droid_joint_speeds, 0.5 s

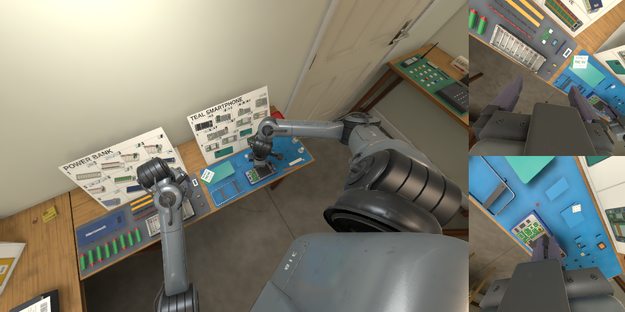R joints 0 56 -28 105 -73 -40 68, 304 -365 81, 0 0 -100, 63 -77 0, 11. L joints 24 -8 -41 89 25 -114 18, 463 -30 241, 0 0 -100, 0 -100 0, 94. Torso joints 594. Base. Head -52 66. Camera 197 -47 902, 25 -32 -91, -79 -62 0

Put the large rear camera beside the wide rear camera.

[0.20, -0.19, -0.29, -0.17, 0.11, -0.13, -0.82, 0.91, 0.00, 0.00, 0.00, 0.00, 0.00, 0.00, 0.00, 0.00, 0.000, 0.000, 0.000, 0.000, 0.00, 0.00]
